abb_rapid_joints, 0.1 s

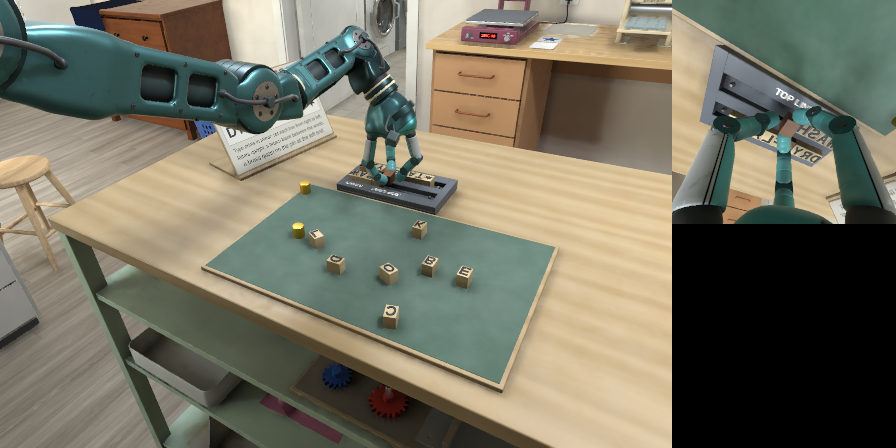R joints 4 58 39 -40 -90 -95, 665 -115 53, 7 -1 -100, 1 100 -1, 22, tips 0 -16 151, 18 10 152, -19 11 152. Torso joints 661. Base. Camera -90 -481 494, 69 46 -55, 52 -85 -6
MoveAbsJ [4.2,57.9,39.4,-40.3,-90.4,-95.1], vmax, fine, tool0;
g_MoveTo 22.1;
Set_thumb [0.0,-15.7,150.6];
Set_index [18.1,10.4,151.9];
Set_middle [-18.6,10.7,151.9];
Set_torso [660.8];
Set_base [0.0,0.0,0.0];

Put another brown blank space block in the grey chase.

MoveAbsJ [4.2,58.0,38.0,-40.3,-89.3,-94.3], vmax, fine, tool0;
g_MoveTo 7.5;
Set_thumb [0.0,-15.8,150.3];
Set_index [12.7,7.4,149.6];
Set_middle [-12.8,8.0,149.6];
